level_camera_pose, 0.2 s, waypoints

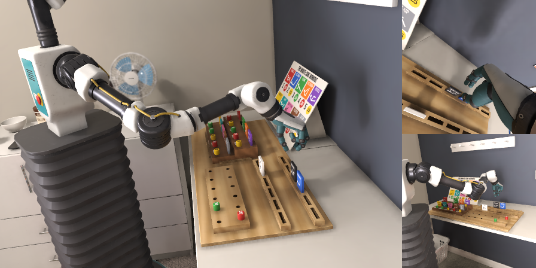R 229 523 1032, 0 100 0, 100 0 7, 20, tips 15 29 124, 23 64 125, 7 65 125, -10 40 66, -21 39 60. Base. Camera 1574, -5 39 92, 99 12 0
R557631508500600500600500507020t500500500i500500500m500500500r500500500l500500500 B500500500

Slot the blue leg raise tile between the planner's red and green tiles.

R561640494500600500600500507020i500500499r500499500
